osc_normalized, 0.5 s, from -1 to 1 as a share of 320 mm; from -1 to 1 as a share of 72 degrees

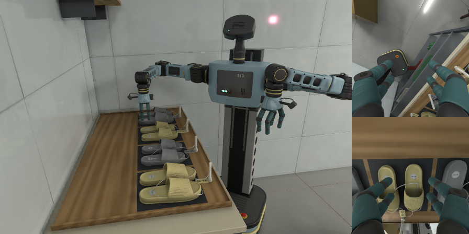R 348 -441 120, 0 0 -100, -78 -62 0, 70, tips 19 -43 132, 19 43 131, -19 43 131, -19 -43 131. L 398 242 200, 0 0 -100, 93 -36 0, 70, tips 19 43 131, 19 -43 131, -19 -42 131, -19 43 131. Base. Camera 1342 363 599, -80 -48 -37, -51 86 -3

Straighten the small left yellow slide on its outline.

[-0.008, -0.006, -0.033, 0.000, 0.000, 0.000, -0.26, 0.000, 0.000, 0.000, 0.000, 0.000, 0.000, 0.000, 0.000, 0.000, 0.000, 0.000, 0.000, 0.001, 0.000, -0.001, 0.000, 0.000, 0.000, -0.26, 0.000, 0.000, 0.000, 0.000, 0.000, 0.000, 0.000, 0.000, 0.000, 0.000, 0.000, 0.000, 0.000, 0.000, 0.000]
